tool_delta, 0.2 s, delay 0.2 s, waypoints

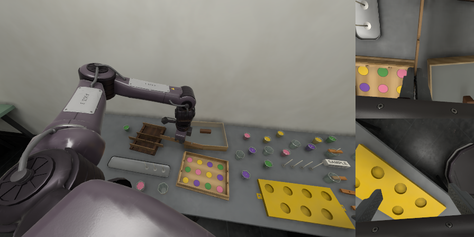R 563 551 16, 0 100 0, -80 0 -59, 110. L 18 580 386, -4 100 1, 25 0 97, 2. Base. Head 32 46. Camera 1566, 0 73 69, 100 0 0

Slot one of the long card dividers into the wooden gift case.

R500500500500500500500 L407462496500495502498 B500500500
